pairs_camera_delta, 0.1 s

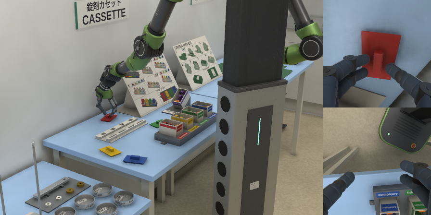R 397 -50 2168, -1 94 34, -55 28 -79, 68, tips 0 -43 145, 12 42 147, -12 42 147. L -275 25 2298, 13 87 47, -95 -3 32, 24, tips 0 21 145, 12 -19 147, -12 -20 147. Base. Camera 860, 0 -94 -35

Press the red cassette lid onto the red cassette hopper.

R: position x=+0 y=+0 z=+0 rotation rx=+0.1 ry=+0.0 rz=+0.0 grip=+1 thumb thumb_x=+0 thumb_y=+0 thumb_z=+0 index index_x=+0 index_y=+0 index_z=+0 middle middle_x=+0 middle_y=+0 middle_z=+0 | L: position x=+0 y=+9 z=+3 rotation rx=+0.2 ry=+0.1 rz=+0.0 grip=-9 thumb thumb_x=+0 thumb_y=-5 thumb_z=+0 index index_x=+0 index_y=+6 index_z=+0 middle middle_x=+0 middle_y=+5 middle_z=+0 | base forward=+0 left=+0 turn_left=+0.0
